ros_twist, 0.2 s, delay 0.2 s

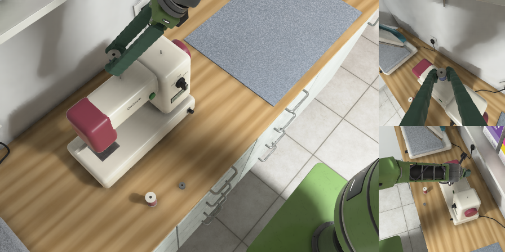R 828 258 365, 43 46 -78, 73 -68 0, 29. Camera 347 529 1055, 29 -34 -90, -73 -68 1

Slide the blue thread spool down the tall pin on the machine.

twist: {linear: {x: 0.003, y: -0.003, z: -0.078}, angular: {x: 0.00, y: 0.00, z: 0.00}}
gripper: {position: 0.001}
